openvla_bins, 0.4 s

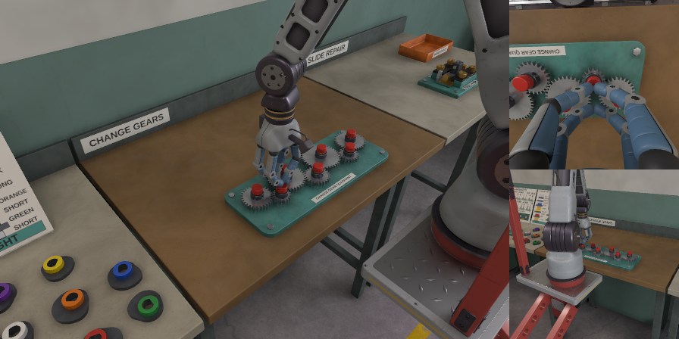R 49 14 842, 0 78 62, -76 41 -51, 0, tips 19 -8 146, 18 7 146, -18 7 145, -18 -7 145. Base. Camera 608, 0 -78 -62

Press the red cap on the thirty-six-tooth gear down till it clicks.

139 99 158 128 128 128 0 128 128 128 128 129 129 128 128 128 128 128 128 128 128 128
